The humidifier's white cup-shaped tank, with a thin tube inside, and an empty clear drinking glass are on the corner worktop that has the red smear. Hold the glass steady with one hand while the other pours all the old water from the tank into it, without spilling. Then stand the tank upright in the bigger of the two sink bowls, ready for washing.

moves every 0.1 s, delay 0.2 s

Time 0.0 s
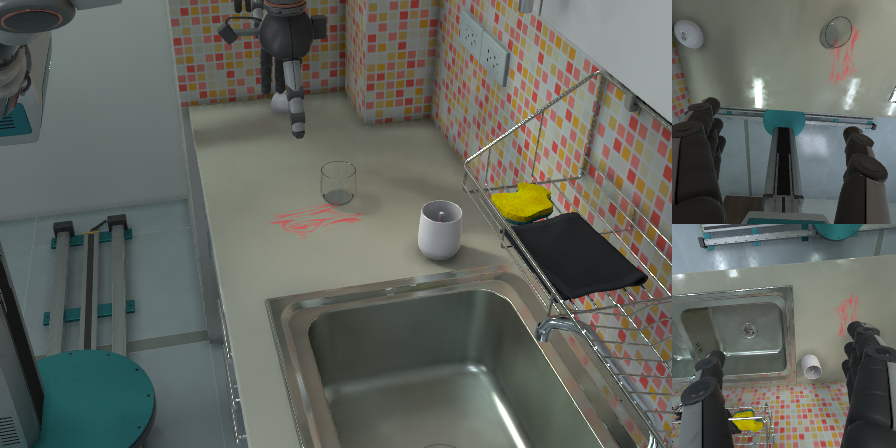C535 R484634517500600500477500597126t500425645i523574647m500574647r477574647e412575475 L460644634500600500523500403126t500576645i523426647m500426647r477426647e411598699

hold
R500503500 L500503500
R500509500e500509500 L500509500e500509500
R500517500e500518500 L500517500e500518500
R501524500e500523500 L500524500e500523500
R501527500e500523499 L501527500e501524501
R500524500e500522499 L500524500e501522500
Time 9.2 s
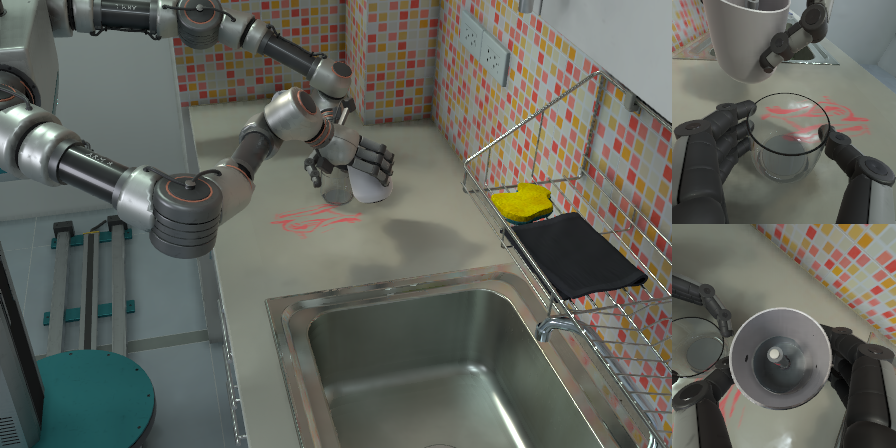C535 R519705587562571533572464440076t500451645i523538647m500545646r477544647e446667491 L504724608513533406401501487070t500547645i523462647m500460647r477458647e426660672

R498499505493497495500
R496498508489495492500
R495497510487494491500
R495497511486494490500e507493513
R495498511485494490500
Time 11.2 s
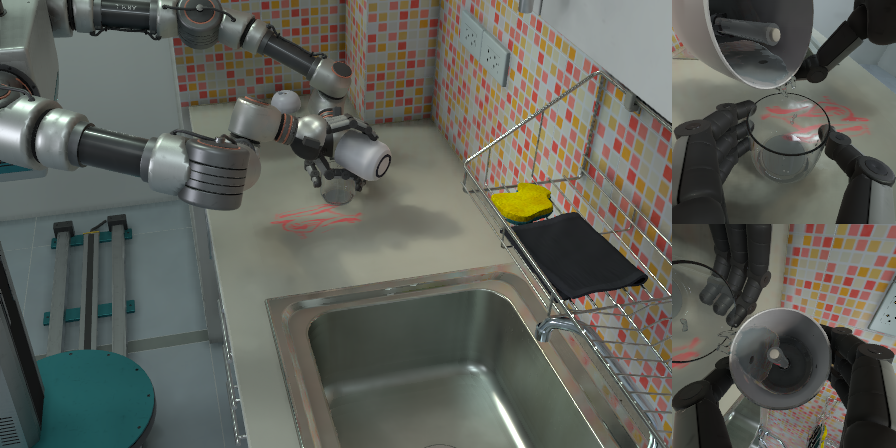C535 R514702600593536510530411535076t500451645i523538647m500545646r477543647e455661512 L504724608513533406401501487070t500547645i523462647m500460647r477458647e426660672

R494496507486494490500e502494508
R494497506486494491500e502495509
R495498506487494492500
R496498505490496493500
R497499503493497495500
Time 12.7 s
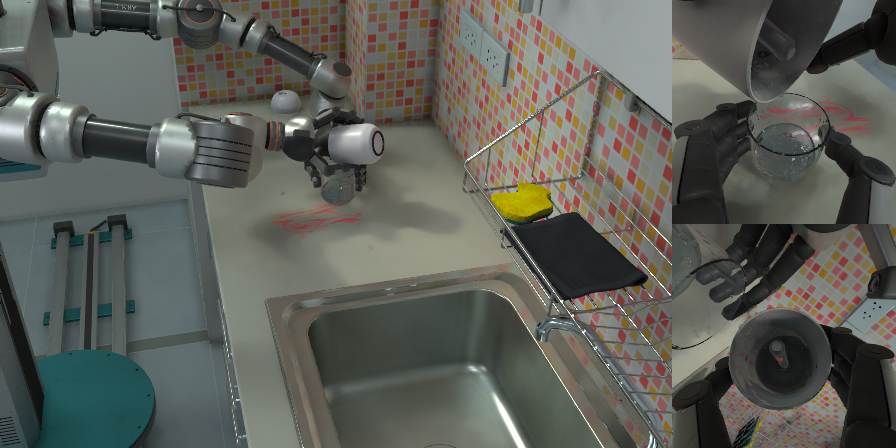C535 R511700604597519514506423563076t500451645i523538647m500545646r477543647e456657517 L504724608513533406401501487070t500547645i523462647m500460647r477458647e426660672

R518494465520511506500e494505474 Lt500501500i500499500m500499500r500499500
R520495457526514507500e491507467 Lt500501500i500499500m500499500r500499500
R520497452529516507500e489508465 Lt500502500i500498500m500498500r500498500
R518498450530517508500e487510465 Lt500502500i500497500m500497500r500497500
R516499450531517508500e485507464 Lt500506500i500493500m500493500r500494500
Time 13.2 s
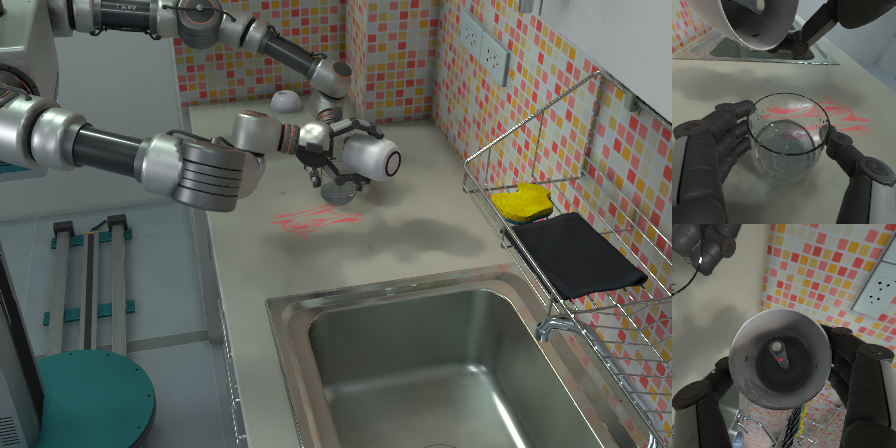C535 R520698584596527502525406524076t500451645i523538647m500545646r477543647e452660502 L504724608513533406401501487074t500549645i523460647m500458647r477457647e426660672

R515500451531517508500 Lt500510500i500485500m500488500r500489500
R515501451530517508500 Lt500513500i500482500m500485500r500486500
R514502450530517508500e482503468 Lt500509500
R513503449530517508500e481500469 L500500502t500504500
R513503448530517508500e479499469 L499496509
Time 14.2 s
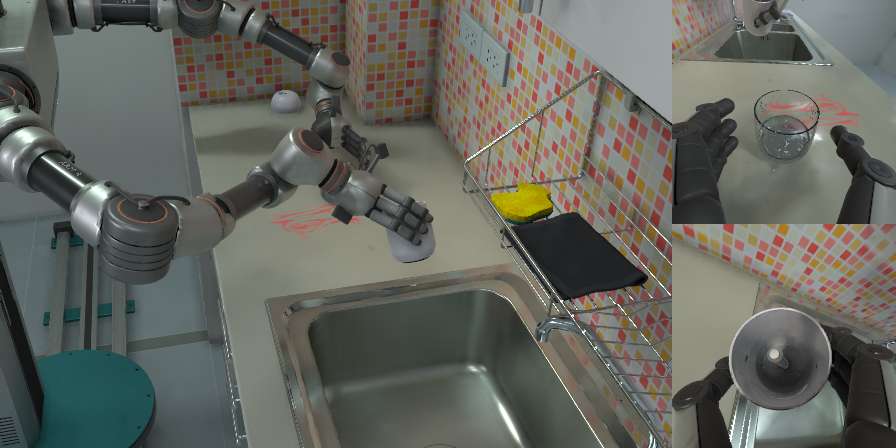C535 R536702527579561496527460412076t500451645i523538647m500545646r477543647e431663468 L502718618513533406401501486103t500561645i523440647m500440647r477441647e424654681

R519523445521512506500e488501489 L497472521
R521530451517510505500e496504497 L498472518
R523539462513508503500 L499477512
R524548473509505502500 L499484508
R523556487505503501500 L499492504
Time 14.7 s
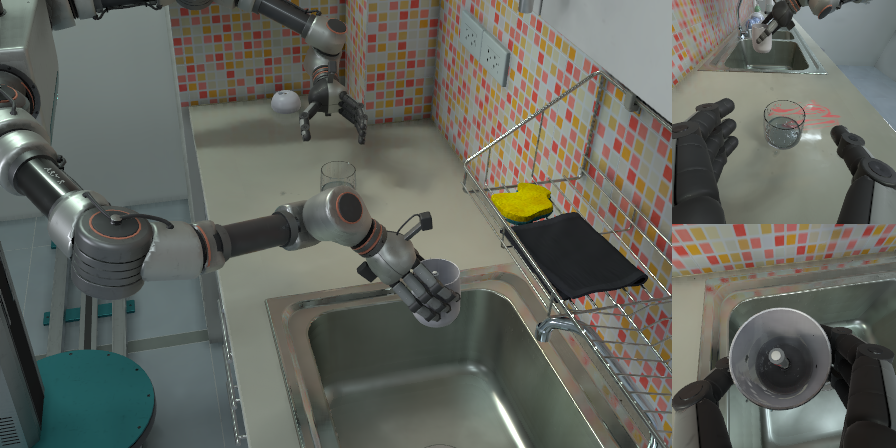C535 R547717500572569505509499400076t500451645i523538647m500545646r477543647e427665464 L501704628513533406401501486103t500561645i523440647m500440647r477441647e422642690

R521559497
R518561503e520529534
R515561504
R510556503
R507550503
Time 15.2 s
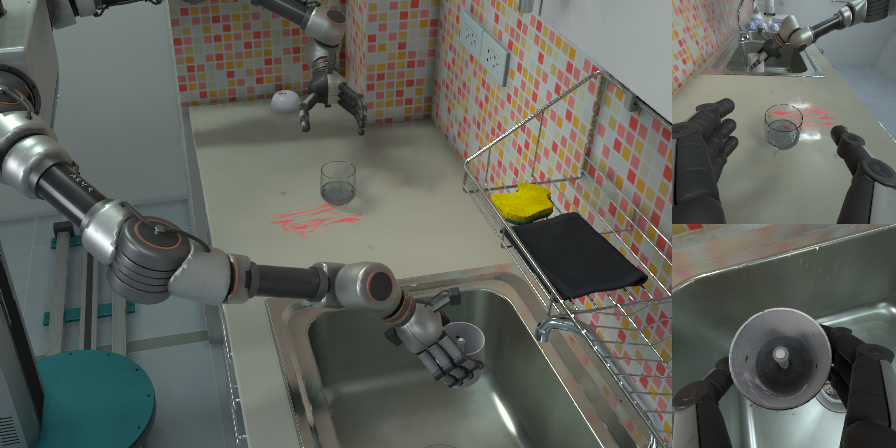C535 R558748496572569507506504400076t500451645i523538647m500545646r477543647e436679480 L501702629513533406401501487103t500561645i523440647m500440647r477441647e421641691

R504540503
R502530503
R501522502
R501516502
R501512501
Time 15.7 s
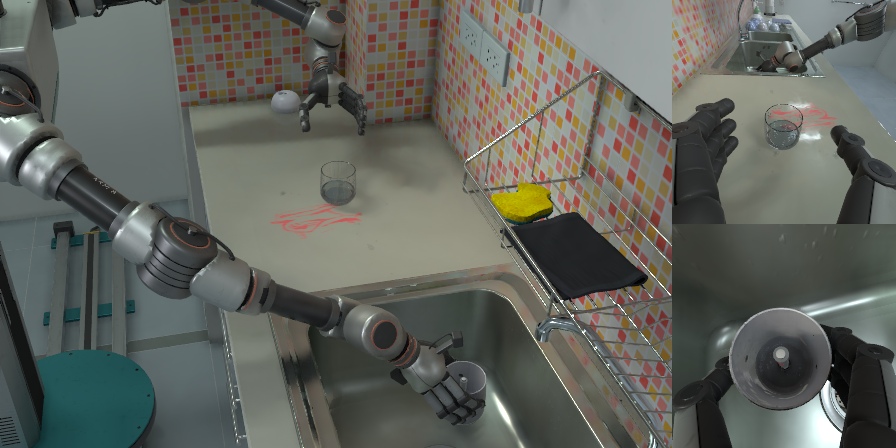C535 R560768496572569507506504400076t500451645i523538647m500545646r477543647e441690496 L501702629513533406401501487103t500561645i523440647m500440647r477441647e421641691

R501509501500500501500t500510500i500495499m500495500r500494500
Rt500503500i500498500m500498500r500498500
R500501501t500499500i500501500m500501500r500501500
Rt500499500i500501500m500501500r500501500
Rt500498500i500502500m500502500r500502500
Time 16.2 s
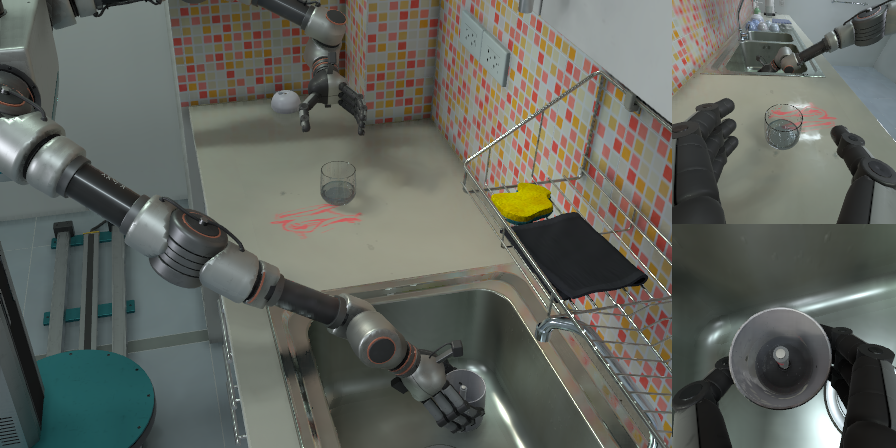C535 R560772497572569507506504400078t500450645i523539647m500545646r477544647e443691503 L501702629513533406401501487103t500561645i523440647m500440647r477441647e421641691

Rt500498500i500503500m500503500r500503500
Rt500495500i500508500m500506500r500506500
Ri500512500r500506500
Rt500498500
Rt500501500
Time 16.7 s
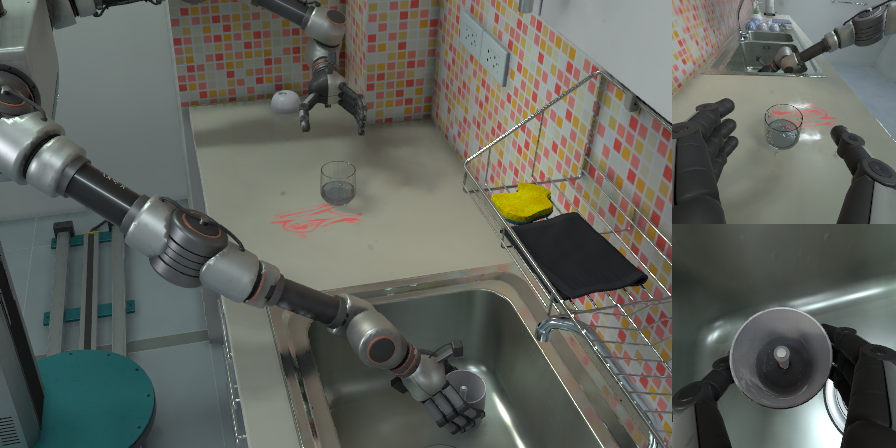C535 R560772497572570507506504400088t500446645i523547647m500550646r477550647e443691503 L501702629513533406401501487103t500561645i523440647m500440647r477441647e421641691

Ri500502500
hold
hold
hold
R498490499t500498500i500502500m500502500r500502500
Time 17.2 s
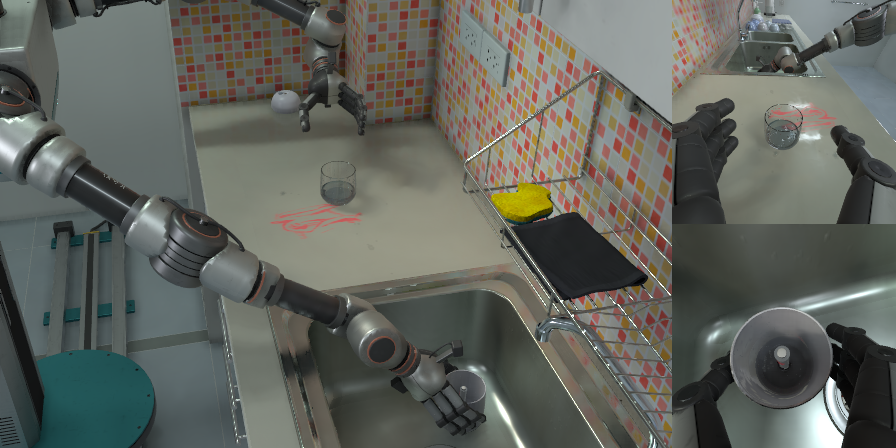C535 R560772497572570507506504400088t500446645i523552647m500552646r477551647e443691503 L501702629513533406401501487103t500561645i523440647m500440647r477441647e421641691

R495479499t500492500i500507500m500508500r500508500
R492469499i500508500m500508500r500508500e486482454
R491461499
R492455500
R493451500
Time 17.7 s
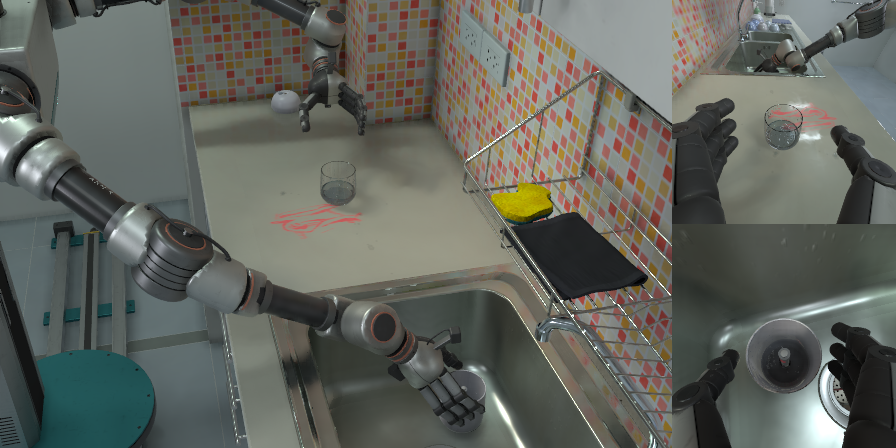C535 R558759496571570506506503400102t500440645i523559647m500559647r477559647e438685485 L501701629513533406401501487103t500561645i523440647m500440647r477441647e421641691

R493449500
R493448499e491470475
R494452499e494472481
R496458500
R498468500
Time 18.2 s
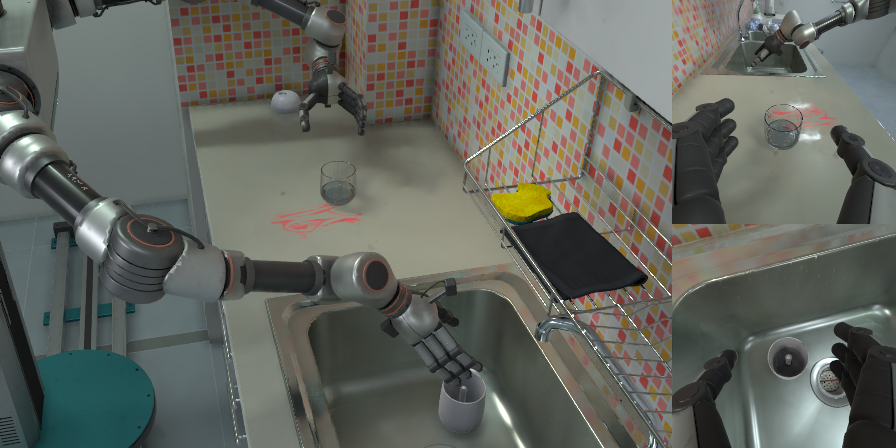C535 R554732496572569506506503400103t500439645i523560647m500560646r477559647e432671471 L501701629513533406401501487103t500561645i523440647m500440647r477441647e421641691

R499478500
R499489500
hold
hold
hold
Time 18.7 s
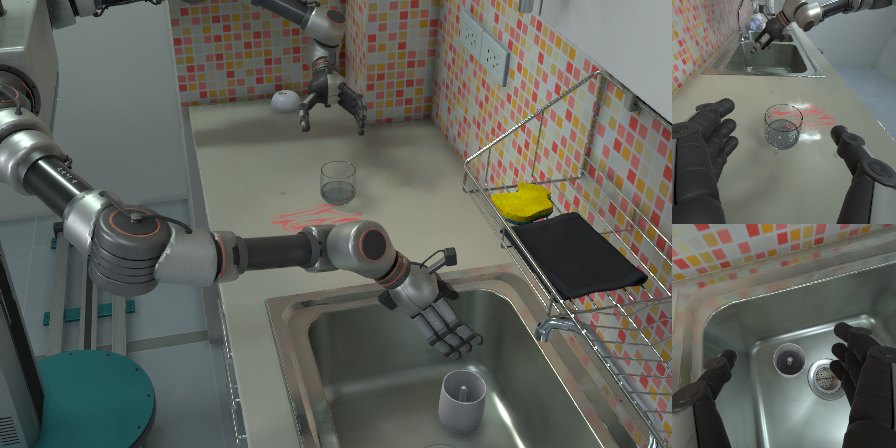C535 R553722496572569507506504400103t500439645i523560647m500560646r477559647e430666468 L501702629513533406401501487103t500561645i523440647m500440647r477441647e421641691

hold
hold
hold
hold
hold
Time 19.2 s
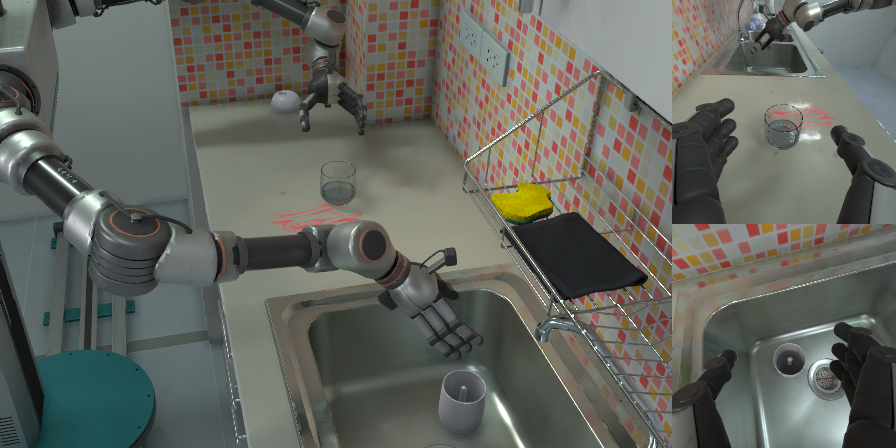C535 R553722496572570507506504400103t500439645i523560647m500560646r477559647e431666468 L501702629513533406401501487103t500561645i523440647m500440647r477441647e421641691

hold
hold
hold
hold
hold
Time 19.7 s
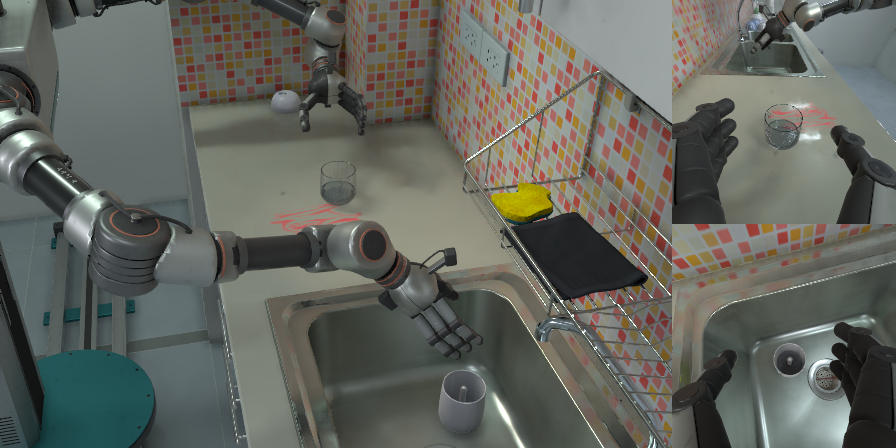C535 R553722496572570507506504400103t500439645i523560647m500560646r477559647e431666468 L501702629513533406401501487103t500561645i523440647m500440647r477441647e421641691

hold
hold
hold
hold
hold
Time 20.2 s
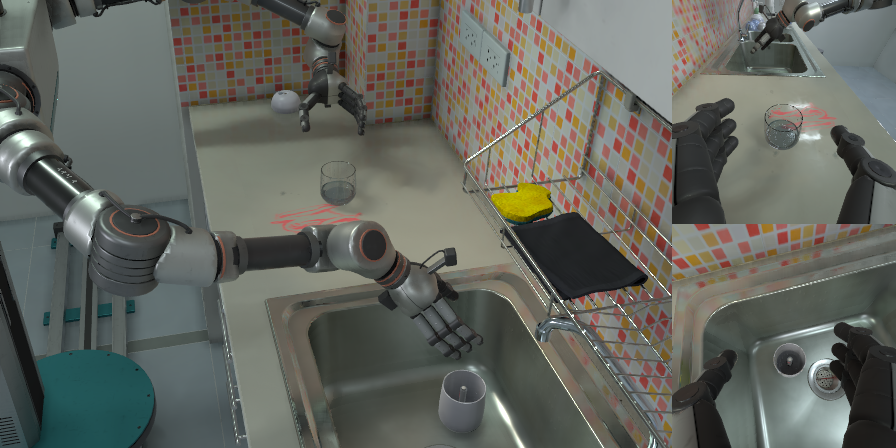C535 R553722496572570507506504400103t500439645i523560647m500560646r477559647e431666468 L501702629513533406401501487103t500561645i523440647m500440647r477441647e421641691

hold
hold
hold
hold
hold
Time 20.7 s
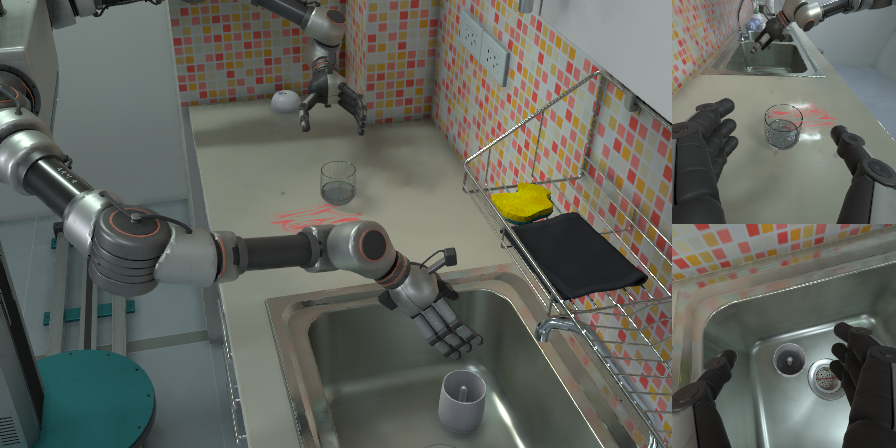C535 R553722496572570507506504400103t500439645i523560647m500560646r477559647e431666468 L501702629513533406401501487103t500561645i523440647m500440647r477441647e421641691

hold
hold
hold
hold
hold
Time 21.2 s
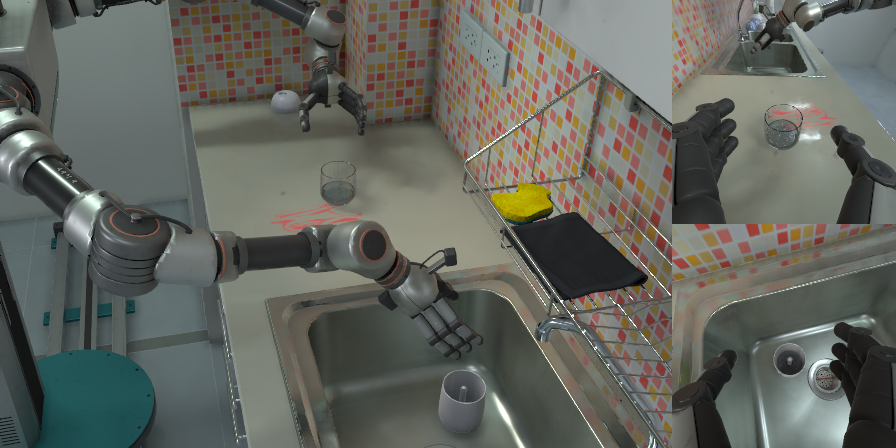C535 R553722496572570507506504400103t500439645i523560647m500560646r477559647e431666468 L501702629513533406401501487103t500561645i523440647m500440647r477441647e421641691

hold
hold
hold
hold
hold
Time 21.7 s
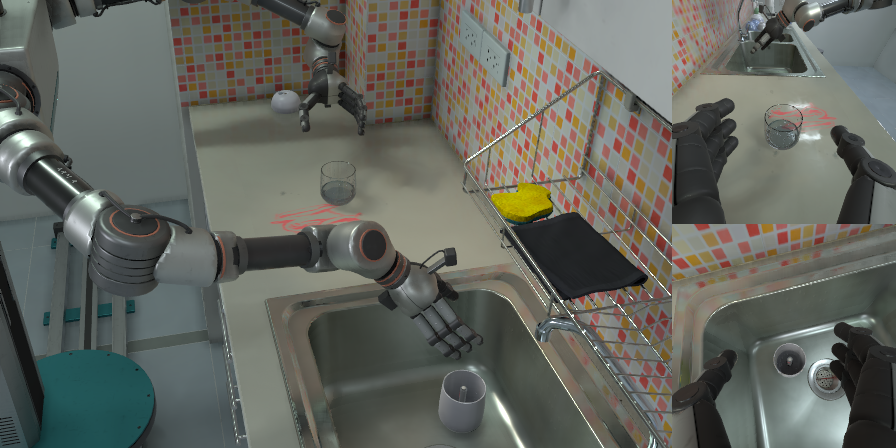C535 R553722496572570507506504400103t500439645i523560647m500560646r477559647e431666468 L501702629513533406401501487103t500561645i523440647m500440647r477441647e421641691

hold
hold
hold
hold
hold
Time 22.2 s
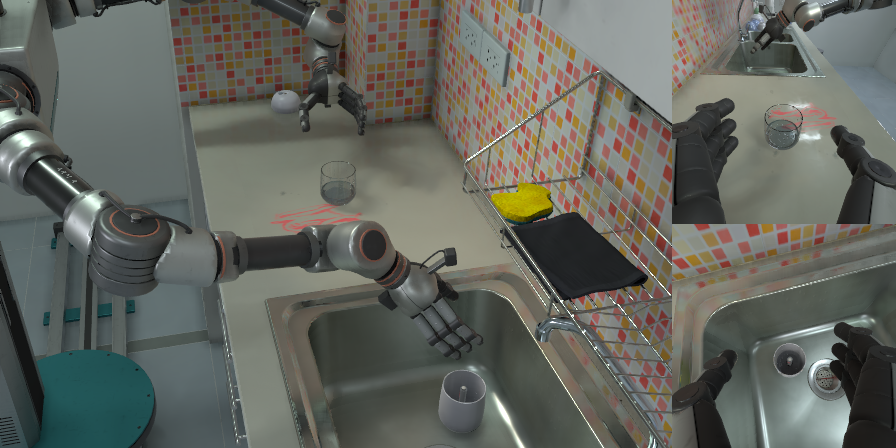C535 R553722496572570507506504400103t500439645i523560647m500560646r477559647e431666468 L501702629513533406401501487103t500561645i523440647m500440647r477441647e421641691

hold
hold
hold
hold
hold
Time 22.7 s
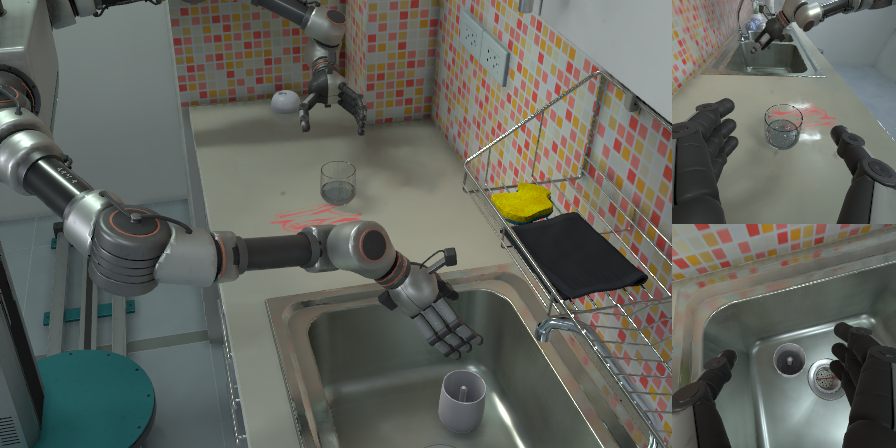C535 R553722496572570507506504400103t500439645i523560647m500560646r477559647e431666468 L501702629513533406401501487103t500561645i523440647m500440647r477441647e421641691

hold
hold
hold
hold
hold
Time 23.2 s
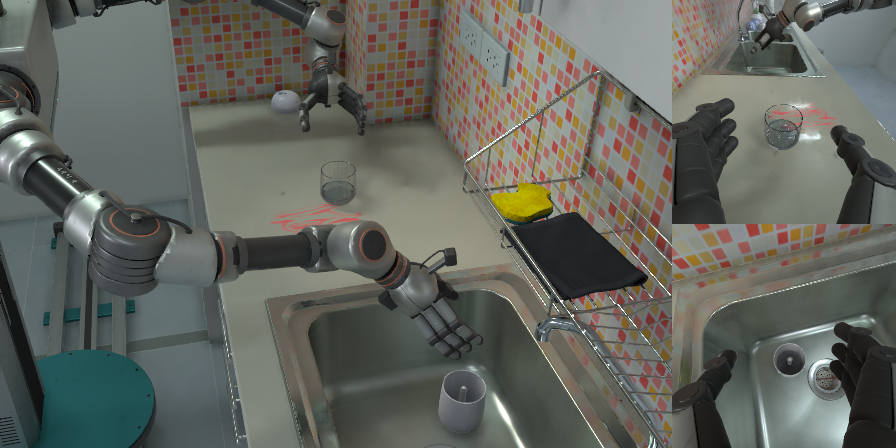C535 R553722496572570507506504400103t500439645i523560647m500560646r477559647e431666468 L501702629513533406401501487103t500561645i523440647m500440647r477441647e421641691

done
